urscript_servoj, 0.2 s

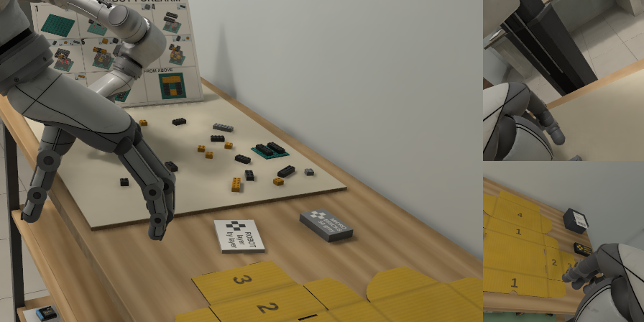R joints 60 110 -47 117 -86 61 -148, 492 -400 280, 0 0 -100, 100 0 0, 104, tips 9 -10 133, 25 112 135, 7 113 135, -11 113 131. L joints 6 89 -16 129 121 -86 -97, 323 404 38, -2 -1 -100, 70 71 -2, 13, tips 16 -30 122, 18 -71 123, 7 -47 80, -11 -43 71. Torso joints 670. Base. Camera 619 -997 598, 2 92 -39, 100 2 8
servoj([1.0472, 1.9163, -0.8241, 2.0465, -1.5048, 1.0581, -2.5808]) # right
rq_move(0) # right
set_thumb([0.009, -0.010, 0.133]) # right
set_index([0.025, 0.112, 0.135]) # right
set_middle([0.007, 0.113, 0.135]) # right
set_ring([-0.011, 0.113, 0.131]) # right
servoj([0.1032, 1.5589, -0.2806, 2.2437, 2.1159, -1.5056, -1.7001]) # left
rq_move(223) # left
set_thumb([0.016, -0.030, 0.122]) # left
set_index([0.018, -0.071, 0.123]) # left
set_middle([0.007, -0.047, 0.080]) # left
set_ring([-0.011, -0.043, 0.071]) # left
set_torso([0.670])
set_base([0.000, 0.000, 0.0000])

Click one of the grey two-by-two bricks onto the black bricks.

servoj([0.1093, 1.5374, -0.2973, 2.2321, 2.0928, -1.5108, -1.7009]) # left
rq_move(222) # left
set_thumb([0.016, -0.029, 0.122]) # left
set_index([0.018, -0.072, 0.123]) # left
set_base([0.000, 0.000, -0.0001])
